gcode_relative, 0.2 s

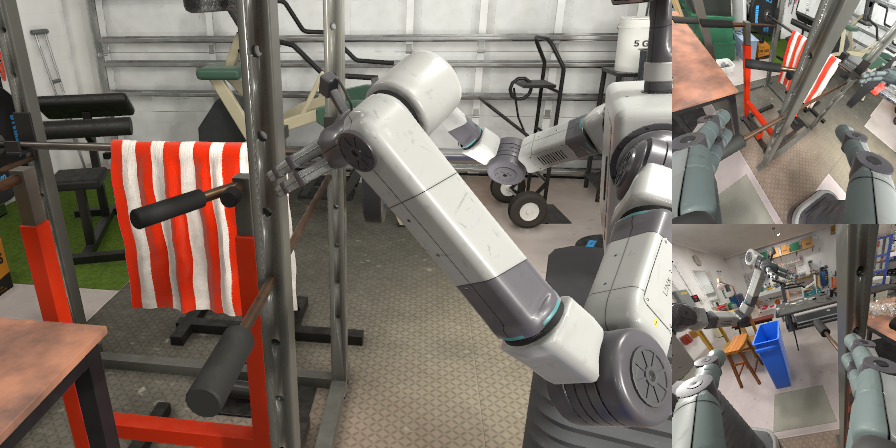R 560 -30 1212, -22 96 -15, 96 19 -19, 126, tips 0 -75 146, 12 74 147, -12 74 147. L 495 443 1271, 71 -50 -50, -47 -86 21, 118, tips 0 68 147, 12 -67 148, -12 -67 148. Camera 185 1126 1485, 36 -85 -38, -93 -38 -2

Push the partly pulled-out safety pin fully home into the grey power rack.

T2 G91 G1 X13.8 Y9.3 Z-30.2 A8.3 B1.0 C-1.4 S110.3
T2 M100 (thumb) 0.0 3.8 -2.4
T2 M100 (index) 0.0 -3.3 -1.1
T2 M100 (middle) 0.0 -3.3 -1.1
